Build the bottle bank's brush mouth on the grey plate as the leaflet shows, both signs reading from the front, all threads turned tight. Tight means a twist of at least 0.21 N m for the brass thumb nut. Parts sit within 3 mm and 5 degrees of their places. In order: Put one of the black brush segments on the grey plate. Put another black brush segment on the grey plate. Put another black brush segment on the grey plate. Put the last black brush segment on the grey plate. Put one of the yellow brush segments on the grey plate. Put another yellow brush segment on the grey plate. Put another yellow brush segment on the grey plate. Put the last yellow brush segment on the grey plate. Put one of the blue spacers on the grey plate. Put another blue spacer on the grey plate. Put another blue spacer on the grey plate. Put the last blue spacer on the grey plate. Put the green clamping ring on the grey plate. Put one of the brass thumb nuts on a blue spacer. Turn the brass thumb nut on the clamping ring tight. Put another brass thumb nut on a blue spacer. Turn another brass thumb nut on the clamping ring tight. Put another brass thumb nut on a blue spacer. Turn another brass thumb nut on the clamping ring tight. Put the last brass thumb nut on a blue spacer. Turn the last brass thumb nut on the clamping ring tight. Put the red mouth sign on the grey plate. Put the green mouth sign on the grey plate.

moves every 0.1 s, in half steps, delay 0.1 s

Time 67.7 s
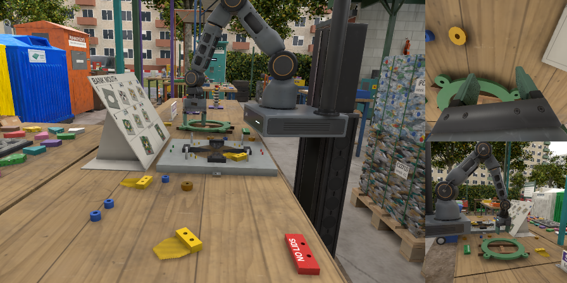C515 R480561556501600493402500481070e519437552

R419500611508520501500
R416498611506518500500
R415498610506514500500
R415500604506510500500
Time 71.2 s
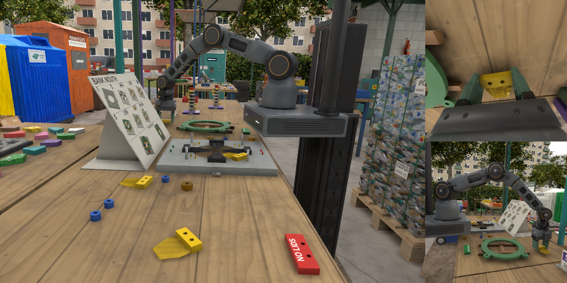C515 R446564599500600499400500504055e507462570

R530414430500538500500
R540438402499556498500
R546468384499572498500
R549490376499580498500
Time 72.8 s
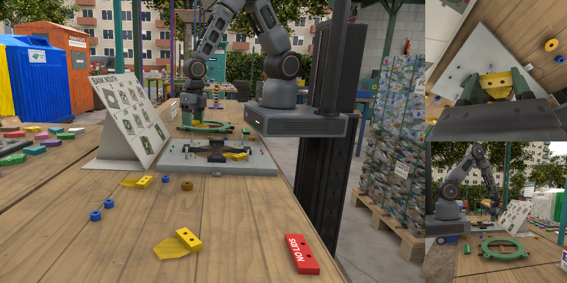C515 R487551500499600501565500576055e530430520

R516538463499520498500
R505550485
R500540494
R499524498
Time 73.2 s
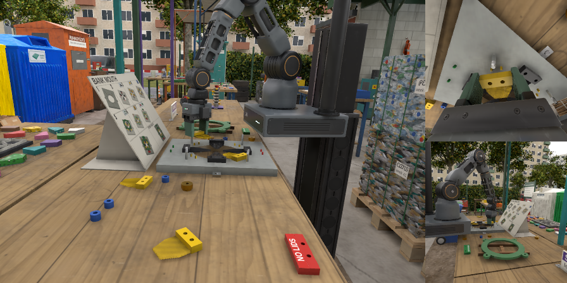C515 R489560495500600501571500570055e525435514

R500512500
hold
R500502500
hold
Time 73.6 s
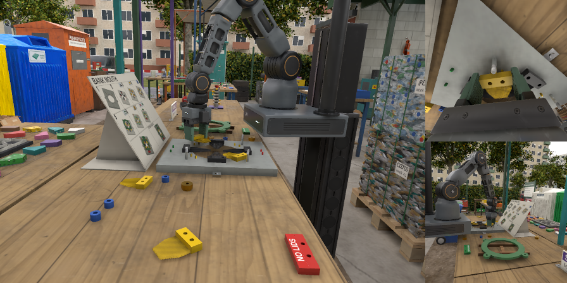C515 R489562495500600500571500570055e524436514

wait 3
R501502502500502500500
R501506502
R503508500
R502508499
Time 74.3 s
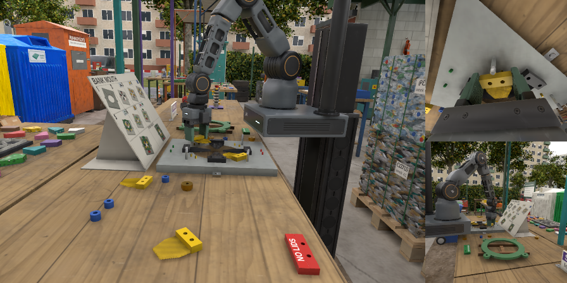C515 R489562495500600500572500569055e524436513

R500508500
R500510500
R500510500
R500508500
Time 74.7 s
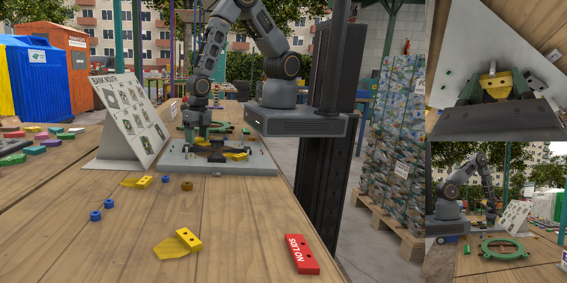C515 R490565495500600501572500569055e522438512

R500508500
R500510500
R500508500
hold
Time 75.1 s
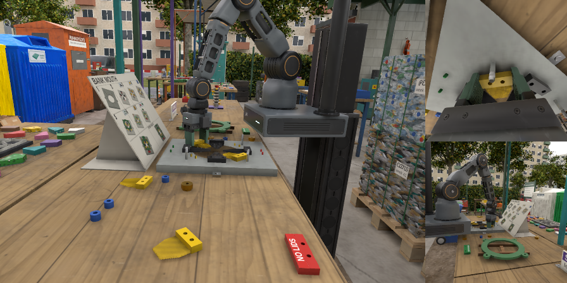C515 R490566495500600501572500569055e521439512

hold
R500500500
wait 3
R500500500500500500510
R500500500500500500508
hold
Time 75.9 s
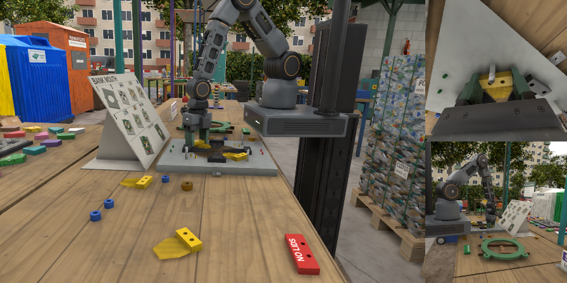C515 R490566495500600501572500569056e521439512

hold
hold
hold
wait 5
R500484500
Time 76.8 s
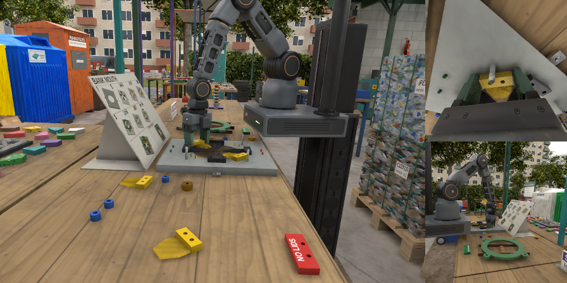C515 R490566495500600501572500569063e521439512

R498466501500500500507
R497446505
R493434514500498500500
R478454532500492500500
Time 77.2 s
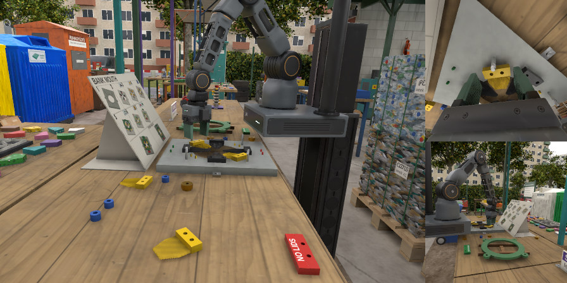C515 R489556497500600500572500570066e528432516

R460482555500484500500
R442498576500478500500
R433500588500474500500
R440500583500476500500
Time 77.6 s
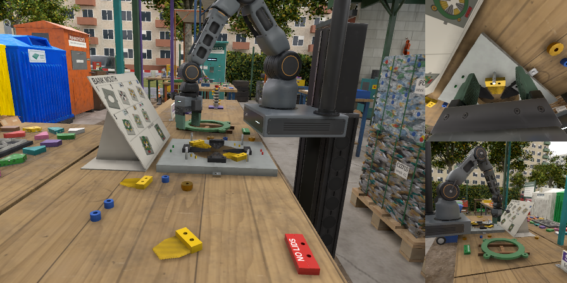C515 R477553512500600500560500580070e524433525

R451500566503482500500
R471500540503490500500
R487500519501496502500
R495500507
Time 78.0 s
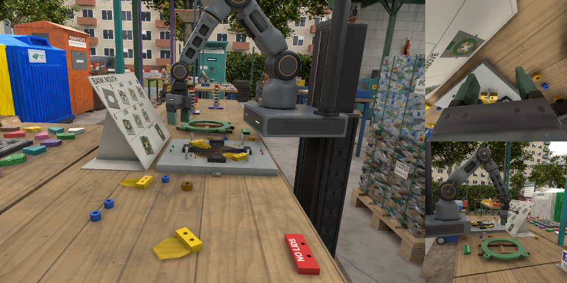C515 R470553522500600500552500585070e520434530

R498500501500500500500
hold
hold
B497500503
B489500514
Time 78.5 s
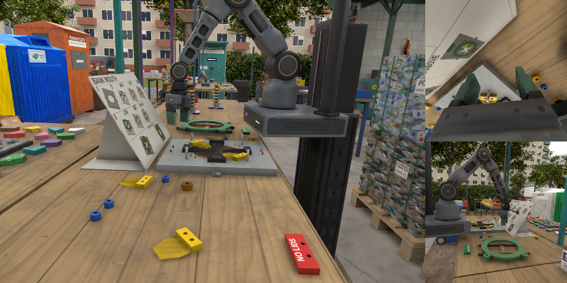C515 R470553522500600500552500585070e521435530

B478499529
R503498497 B466499544
B456498555
B450497564
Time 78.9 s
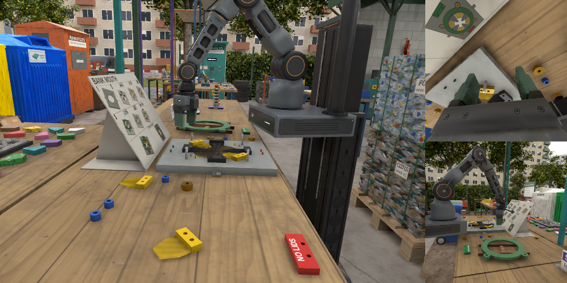C515 R483553512500600500544500590070e536435525

R503498500500498500500 B445496570
B443496570
B444496568
B447497564
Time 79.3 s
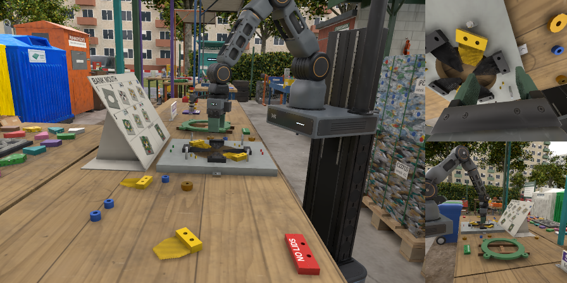C515 R516553496500600500522500598070e565435519

B453497557
B461498548
B471499536
B482499521
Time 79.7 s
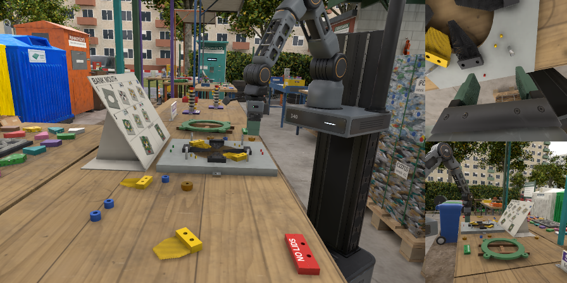C515 R544553489500600500505500600070e585435520

R496502501 B493500510
R496502501500502500500 B504500508
B514500517
R499500498500500500500 B524500532
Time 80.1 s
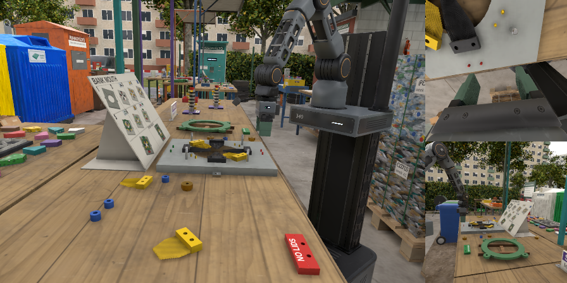C515 R547553486500600500502500600070e586435518

R500500497 B532501546
B539502556
B545502563
R500500497 B550503568
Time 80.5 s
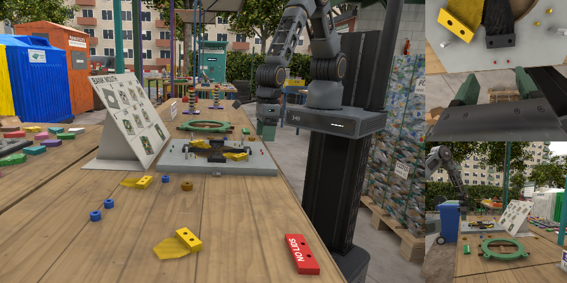C515 R547553462499600500486500599070e581435499

B554504573
B557504577
B558504576
B557504576
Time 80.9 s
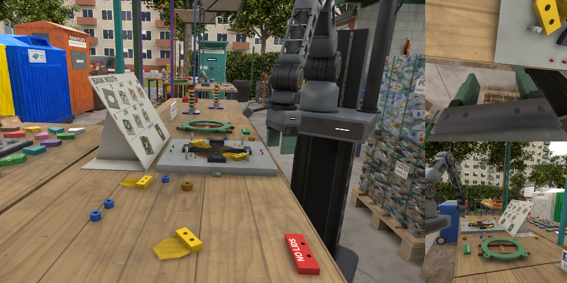C515 R553553430500600500467500594070e578435471

B555504574
B552504569
R501500502 B547503561
B540503551
